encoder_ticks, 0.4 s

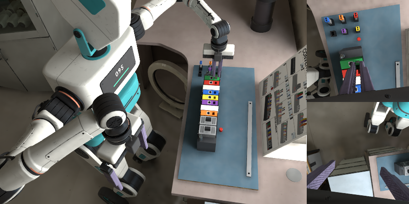R joints 139 57 -104 107 -56 108 -127, 360 -275 413, 0 0 -100, 0 100 0, 128. L joints 100 81 -106 116 88 -83 -37, 373 388 142, 0 0 -100, 95 31 0, 11. Torso joints 307. Base. Camera 658 -513 1138, -38 50 -78, 87 48 -11
3633,2692,860,3267,1411,3275,599,128,3181,2965,840,3370,3053,1099,1631,11,307,0,0,2048

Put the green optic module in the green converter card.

3632,2688,859,3265,1411,3275,599,128,3145,2960,824,3362,3027,1144,1632,0,307,0,0,2048
